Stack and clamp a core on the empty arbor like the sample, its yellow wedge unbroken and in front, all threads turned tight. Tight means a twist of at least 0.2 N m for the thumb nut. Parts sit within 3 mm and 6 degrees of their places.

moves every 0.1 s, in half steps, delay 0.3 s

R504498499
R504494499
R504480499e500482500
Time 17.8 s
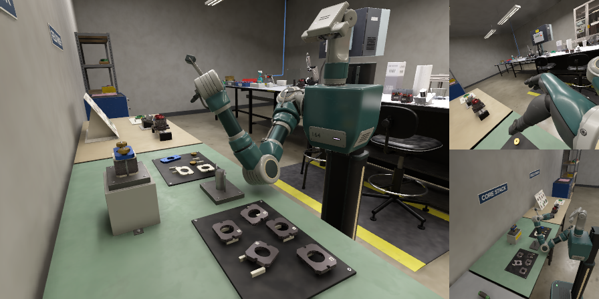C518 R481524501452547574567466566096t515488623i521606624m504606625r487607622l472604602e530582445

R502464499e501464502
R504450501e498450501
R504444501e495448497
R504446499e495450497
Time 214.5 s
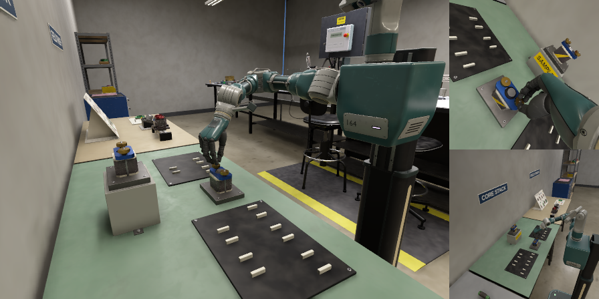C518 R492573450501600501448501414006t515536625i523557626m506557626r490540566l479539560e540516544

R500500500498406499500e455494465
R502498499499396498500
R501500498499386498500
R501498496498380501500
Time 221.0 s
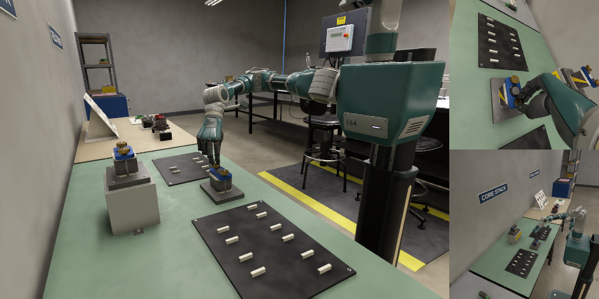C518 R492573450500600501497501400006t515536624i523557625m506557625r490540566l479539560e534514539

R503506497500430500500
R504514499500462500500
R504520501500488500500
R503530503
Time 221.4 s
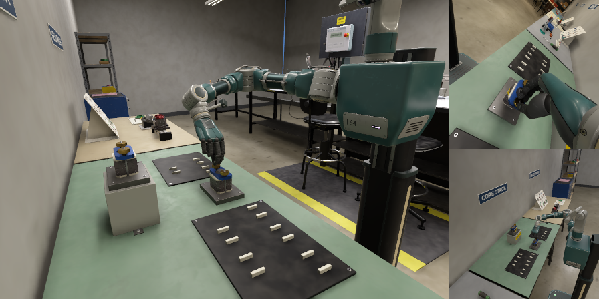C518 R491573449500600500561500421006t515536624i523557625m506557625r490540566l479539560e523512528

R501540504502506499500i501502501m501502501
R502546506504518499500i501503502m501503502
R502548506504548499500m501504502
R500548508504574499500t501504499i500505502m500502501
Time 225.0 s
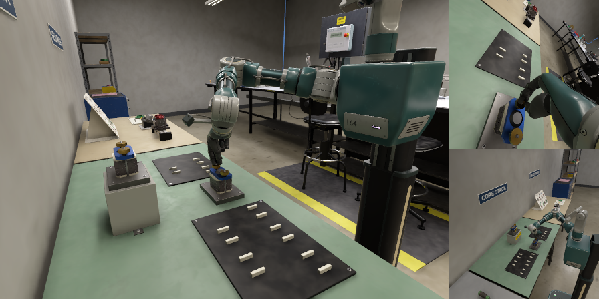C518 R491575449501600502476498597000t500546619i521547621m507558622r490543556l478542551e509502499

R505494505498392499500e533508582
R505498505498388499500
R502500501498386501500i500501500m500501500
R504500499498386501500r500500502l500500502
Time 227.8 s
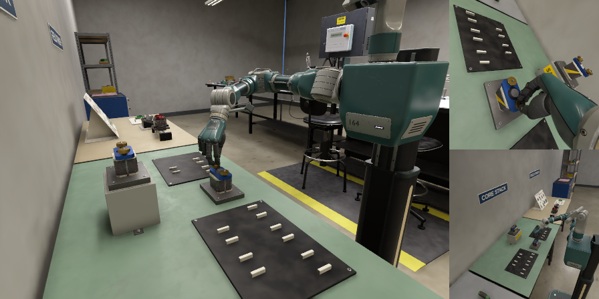C518 R492574448498600498450498413004t508535624i522550623m506558624r490540566l479539560e539517543

R502546508504594493500t513503500i503518505
R504548507502596493500t512503500i503519505m499500505
R504548507502598493500t512503500i504520505
R504548507502598493500i504521505m499500505
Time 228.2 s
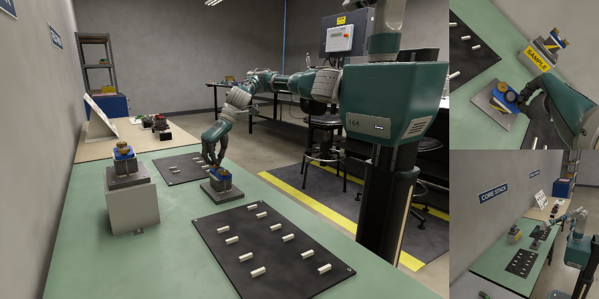C518 R492574448498600499411498454004t511536624i522550623m507559624r490540566l479539560e534515539

R506548507502598493500m499499504e428492414
R513546509502596491500t502503499i499495499m499501506e437490410
R519544509502596491500i498487497m500503507e446498411
R523544506500594494500t494499500i498487497m500505508e456512425
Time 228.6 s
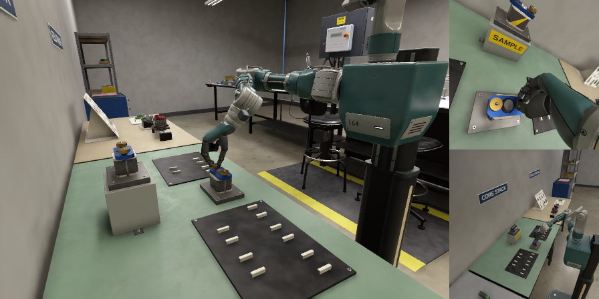C518 R490574448497600499402497518011t523537625i526570628m506556623r490540566l479539560e520512523

R524544506500594494500t492498500e464510431
R526544505498594494500t492498500m499506508e472490431
R528544503498588494500e479482441
R530544502499558496500t497499500e488496464
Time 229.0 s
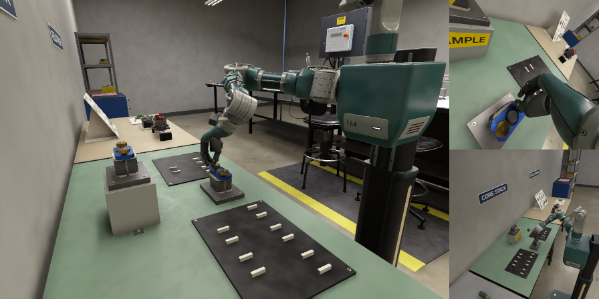C518 R489574448497600500433498574004t521538624i524559626m507556623r490540566l479539560e511510508

R532546501498526494500t499499500m498503507e493510483
R523544500e496518493
Rm499507508
R520542498t495496500i500503500m499513508
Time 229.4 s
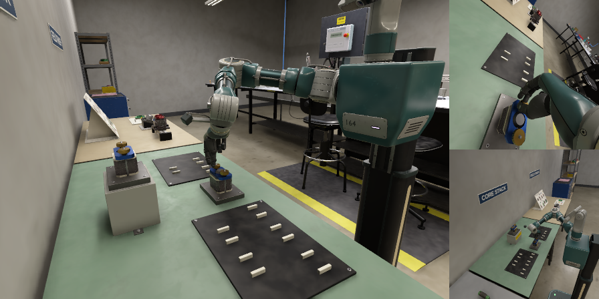C518 R490574449498600501476498597004t518537624i524558625m506554622r490540566l479539560e509504500

R520530498t494489500i500509500m498521508e499502496
R520516498t494481500i500514500m498530508e501488498
R520502498t495474499i500517500m497539506e503482497
R518488503t500480500i500518500m497546503
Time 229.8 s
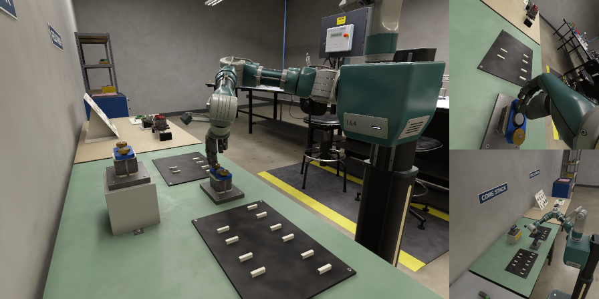C518 R490575449499600500477500597005t518536624i524559625m506553622r490540566l479539560e509504500

R506470507501496502500t502484500i500518500m497543500
R499452504501486504500t503487501i500518500m501518496e512458507
R501454502504466505500m503498498e516454512
R501466502507448509500m504490500e517468524
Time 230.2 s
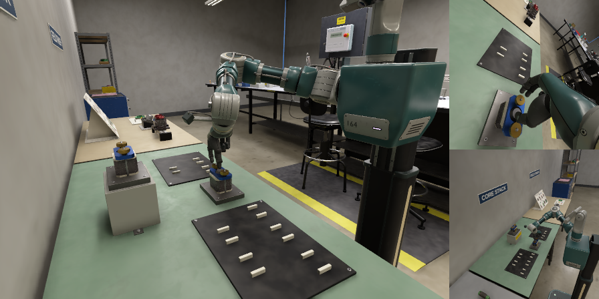C518 R492573448501600500476500597062t513510624i524579625m503594628r490540566l479539560e510500500

R502482506507438509500e519488536
R500486508507434509500e521494546
R500490508507432509500m500498500e523508554
R500490508507432509500e528518563
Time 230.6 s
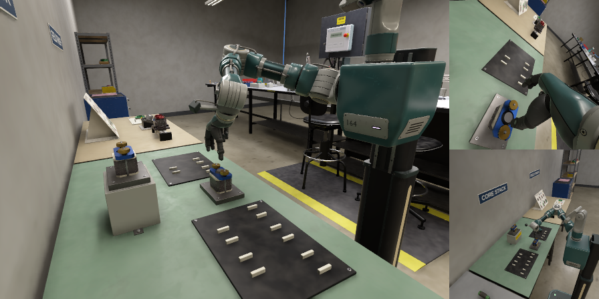C518 R492564449496600503451496587081t515499625i524594625m506597625r490540566l479539560e514493504

R500490508507432509500
R500488508507432509500
R502490508507432509500e549552586
R502492508507434509500e557570592
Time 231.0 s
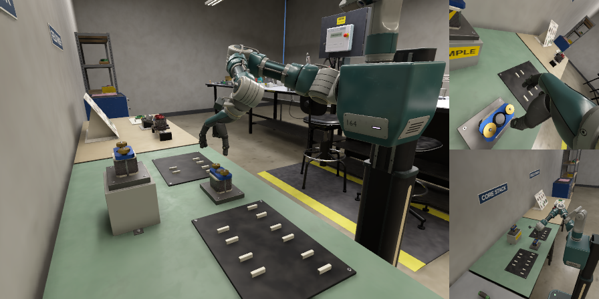C518 R491562451489599504417488554080t515499625i524594625m506594625r490540566l479539560e519495517

R500492508507434509500e570574593
R500490508507432509500e580576585
R500488508507434509500
R501490510505440509500
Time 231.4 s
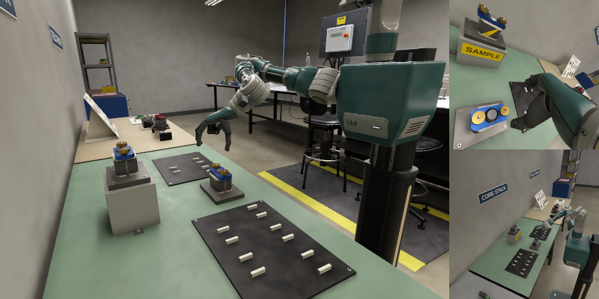C518 R490560453481598502402481509080t515499625i524594625m506594625r490540566l479539560e530506534

R500492506502454506500
R501496504501468504500
R500498500501482502500
hold
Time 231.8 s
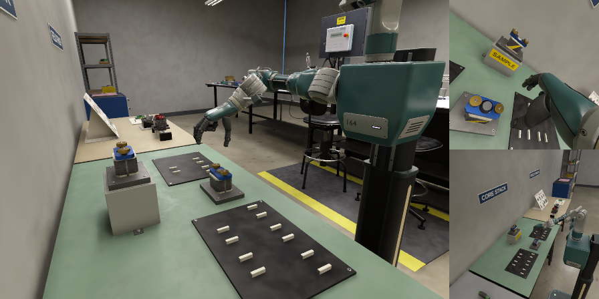C518 R489558455475597497409476466080t515499625i524594625m506594625r490540566l479539560e544518547

hold
hold
hold
hold
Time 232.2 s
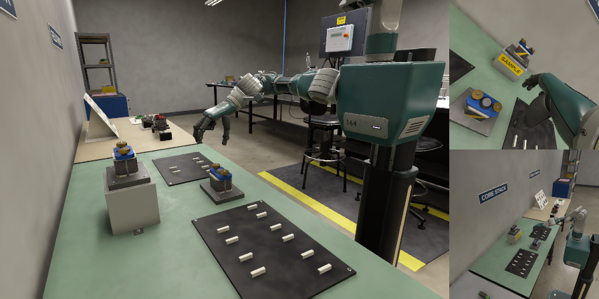C518 R489557456475597495414475456080t515499625i524594625m506594625r490540566l479539560e547520548

R504500499
R504502499
hold
R504500499
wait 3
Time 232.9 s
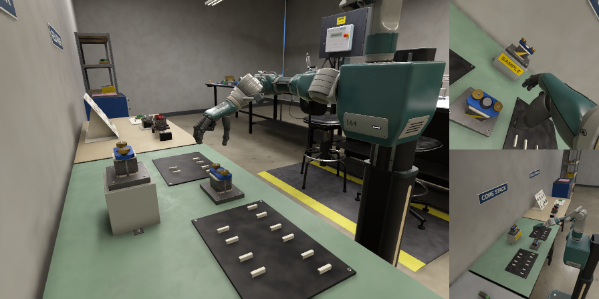C518 R489558456475597495414475456080t515499625i524594625m506594625r490540566l479539560e547520548

hold
hold
hold
hold
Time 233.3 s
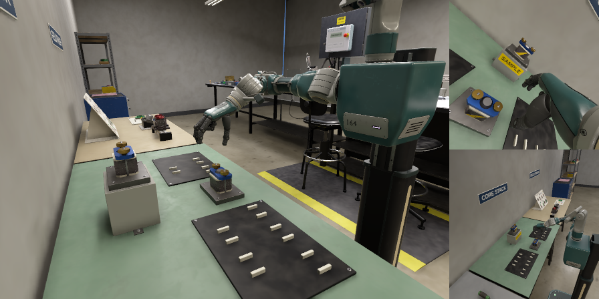C518 R489558456475597495414475456080t515499625i524594625m506594625r490540566l479539560e547520548

hold
hold
hold
hold
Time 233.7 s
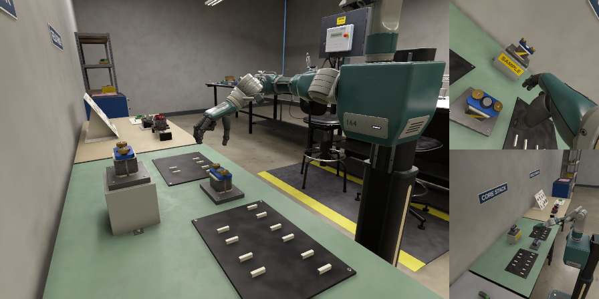C518 R489558456475597495414475456080t515499625i524594625m506594625r490540566l479539560e547520548

done
